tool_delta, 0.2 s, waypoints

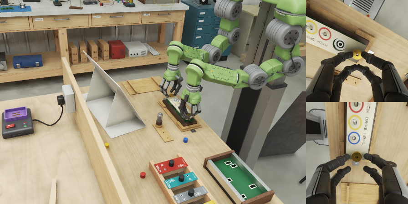R 156 769 1289, 0 100 0, -86 0 -51, 33, tips 18 -25 146, 18 24 147, -18 24 147, -18 -24 147. L 234 769 1083, 0 100 0, 76 0 -65, 17, tips 20 16 145, 18 -16 145, -18 -4 146, -18 5 146. Base. Camera 837, 4 54 84, 100 -8 0

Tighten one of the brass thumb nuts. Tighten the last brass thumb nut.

R500500501500500499499t500500500i500500501m500500500r500501500 L502496500500500531485t499469482i500544470m500543463r500457463 B500500500
